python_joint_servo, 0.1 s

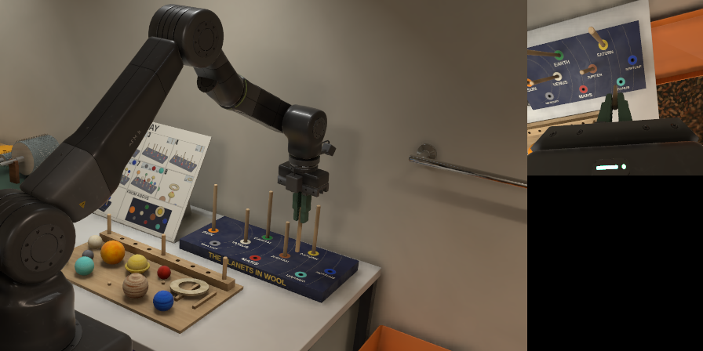R joints 8 56 58 0 61 0, 701 -157 174, 8 -1 -100, -15 -99 0, 9. Torso joints 534. Base. Camera -483 -713 731, 82 46 -34, 51 -86 7
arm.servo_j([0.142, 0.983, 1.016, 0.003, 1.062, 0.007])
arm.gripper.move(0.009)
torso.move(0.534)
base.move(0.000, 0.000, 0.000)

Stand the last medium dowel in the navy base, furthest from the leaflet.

arm.servo_j([0.192, 1.086, 0.851, 0.004, 1.113, -0.018])
arm.gripper.move(0.000)
